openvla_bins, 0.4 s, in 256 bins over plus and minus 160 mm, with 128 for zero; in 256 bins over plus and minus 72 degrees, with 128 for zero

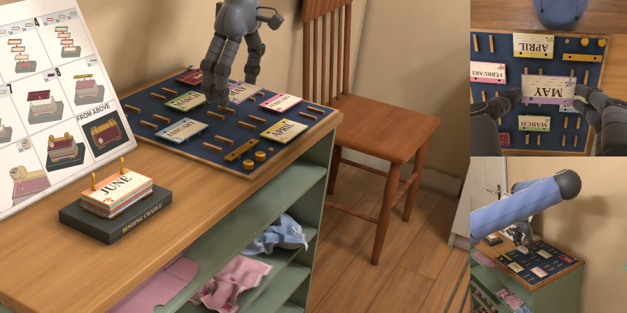R -1 -137 1224, -7 88 47, -54 36 -76, 96, tips 0 -60 176, 15 57 178, -15 58 178. Camera 1346, 7 -88 -46

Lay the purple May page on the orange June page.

102 158 61 128 127 128 135 128 128 128 128 128 128 128 128 128
